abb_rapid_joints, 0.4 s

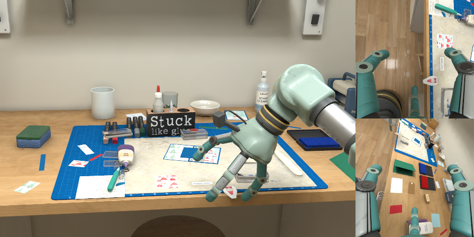R joints 38 46 -60 129 -138 49 -106, 408 -19 232, 30 81 -51, 95 -32 5, 142, tips 0 -82 147, 71 41 147, -71 41 147. L joints -6 17 34 108 141 107 -31, 304 596 59, 15 53 -84, 80 43 42, 125, tips 0 76 146, 58 -34 147, -60 -34 146. Torso joints 437. Camera -441 781 446, 94 -12 -32, -12 -99 2
T_ROB_R: MoveAbsJ [37.5,45.8,-60.2,129.1,-137.7,49.3,-105.6], vmax, fine, tool0;
T_ROB_R: g_MoveTo 142.1;
T_ROB_R: Set_thumb [0.0,-81.8,146.7];
T_ROB_R: Set_index [70.7,40.8,146.7];
T_ROB_R: Set_middle [-70.7,40.8,146.7];
T_ROB_L: MoveAbsJ [-5.8,17.5,34.2,108.5,141.3,107.2,-31.5], vmax, fine, tool0;
T_ROB_L: g_MoveTo 125.1;
T_ROB_L: Set_thumb [0.0,75.8,146.5];
T_ROB_L: Set_index [57.9,-33.6,146.5];
T_ROB_L: Set_middle [-59.7,-34.4,146.5];
Set_torso [437.3];

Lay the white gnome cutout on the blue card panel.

T_ROB_L: MoveAbsJ [-18.8,15.0,32.2,112.2,161.1,72.1,-38.1], vmax, fine, tool0;
T_ROB_L: g_MoveTo 90.6;
T_ROB_L: Set_thumb [0.0,60.6,146.7];
T_ROB_L: Set_index [41.0,-24.0,146.5];
T_ROB_L: Set_middle [-41.7,-24.6,146.5];
